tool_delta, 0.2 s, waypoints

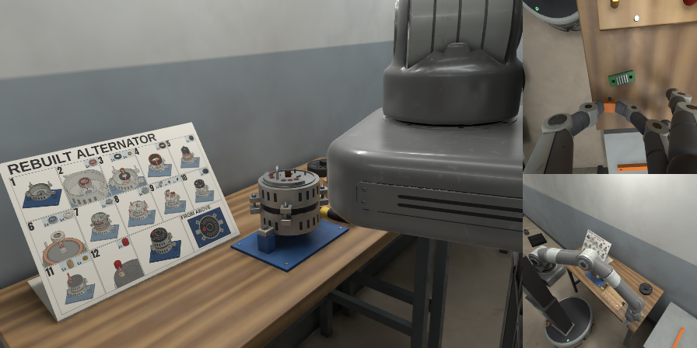R 489 407 1124, 0 100 0, -63 0 78, 13, tips 0 -20 175, 30 101 174, 0 16 177, -30 104 172. Base. Camera 433, -2 31 95, 100 7 0

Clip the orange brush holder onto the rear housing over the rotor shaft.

R522505460499500499487t500521491i500495502m500466482r500494503 B500500500
